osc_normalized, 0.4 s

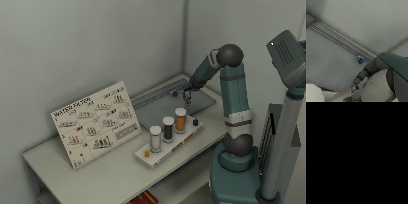R 302 -447 174, -1 2 -100, 45 -89 -2, 17, tips 15 24 124, 16 70 126, 7 43 74. Base. Camera 204 1141 1378, 14 -78 -61, -99 -16 -1

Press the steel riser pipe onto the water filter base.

[-0.002, 0.003, 0.151, 0.000, 0.000, 0.000, 0.64, 0.000, 0.000, 0.000, 0.000, 0.000, 0.000, 0.000, 0.000, 0.008, 0.000, 0.000, 0.000]
